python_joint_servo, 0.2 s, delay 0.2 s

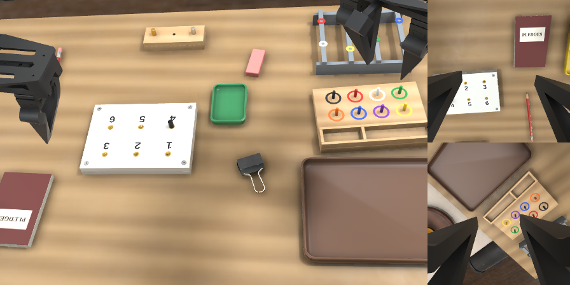R joints 16 -1 99 -5 84 50, 398 -389 184, 0 -9 -100, 54 84 -8, 38. L joints 65 39 41 0 100 64, 284 -11 170, 0 0 -100, 2 100 0, 66. Camera -2 -323 592, 55 19 -81, 18 -98 -11
right.servo_j([0.286, -0.013, 1.723, -0.089, 1.461, 0.868])
right.gripper.move(0.038)
left.servo_j([1.134, 0.682, 0.720, 0.005, 1.741, 1.110])
left.gripper.move(0.066)

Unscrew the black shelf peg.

right.servo_j([0.523, 0.124, 1.636, -0.089, 1.420, 1.695])
right.gripper.move(0.022)
